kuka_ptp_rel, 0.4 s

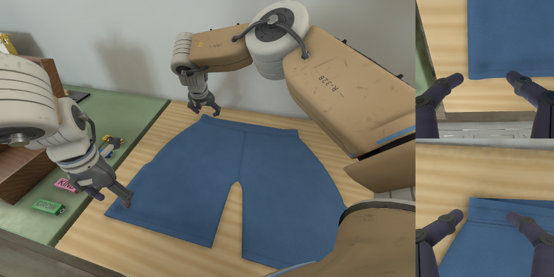R joints 114 10 -132 60 -68 6 -85, 599 -337 851, 34 -36 -87, -72 -69 0, 56, tips 0 -36 146, 0 36 147. L joints 129 -7 -124 89 -52 35 -128, 396 48 855, 0 1 -100, -72 -70 -1, 56, tips 0 37 146, 0 -36 147. Torso joints 372. Base. Head -31 43. Camera 108 -44 1245, 62 -38 -69, -52 -85 0

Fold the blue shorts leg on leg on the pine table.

R: PTP_REL {A1 -2.95, A2 0.13, A3 0.75, A4 -0.76, A5 1.00, A6 -2.30, A7 0.24}
R: GRIP(56.7)
L: PTP_REL {A1 -3.10, A2 -0.70, A3 -1.40, A4 -0.52, A5 1.10, A6 -2.79, A7 0.12}
L: GRIP(56.5)
